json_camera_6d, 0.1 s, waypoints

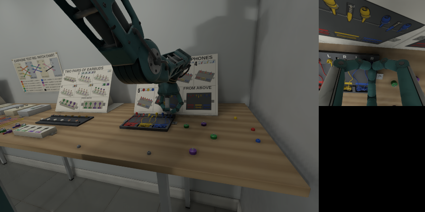R 52 36 653, 10 95 30, 72 14 -68, 5, tips 0 -11 136, 9 5 136, -9 5 136. Base. Camera 255, -10 -95 -30
{"arm": {"position": [0.052, 0.036, 0.653], "rotation": [0.690, -0.282, 0.667, 0.717, 0.137, -0.684], "gripper": 0.005, "thumb": [0.000, -0.011, 0.136], "index": [0.009, 0.005, 0.136], "middle": [-0.009, 0.005, 0.136]}, "base": [0.000, 0.000, 0.000]}

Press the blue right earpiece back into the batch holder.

{"arm": {"position": [0.053, 0.044, 0.656], "rotation": [0.696, -0.277, 0.662, 0.712, 0.146, -0.687], "gripper": 0.011, "thumb": [0.000, -0.013, 0.137], "index": [0.011, 0.007, 0.137], "middle": [-0.012, 0.007, 0.137]}, "base": [0.000, 0.000, -0.001]}
